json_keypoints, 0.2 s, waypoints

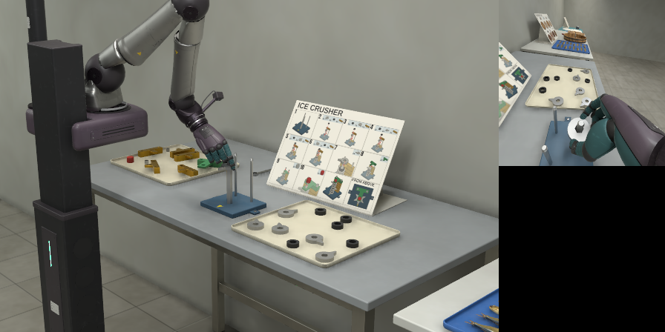R 315 -248 142, 41 -16 -90, -35 -94 1, 27, tips 16 18 124, 15 74 125, 7 45 63, -10 43 56, -22 42 51. Base. Camera -1142 -1862 813, 66 69 -30, 72 -69 0
{"arm": {"points": [265.7, -228.8, 250.1, 323.3, -226.3, 142.3, 307.1, -270.0, 142.7], "thumb": [15.7, 18.1, 124.1], "index": [14.6, 74.3, 125.3], "middle": [6.7, 45.2, 62.6], "ring": [-10.3, 43.0, 56.2], "little": [-21.9, 41.6, 51.3]}, "base": [0.0, 0.0, 0.000]}

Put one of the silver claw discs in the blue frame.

{"arm": {"points": [265.8, -228.6, 208.8, 320.7, -233.4, 101.0, 309.8, -262.5, 101.3], "thumb": [17.2, 35.2, 121.1], "index": [16.9, 58.7, 122.3], "middle": [6.7, 44.4, 63.2], "ring": [-10.6, 42.5, 55.7], "little": [-21.2, 40.7, 52.1]}, "base": [0.0, -0.1, 0.000]}
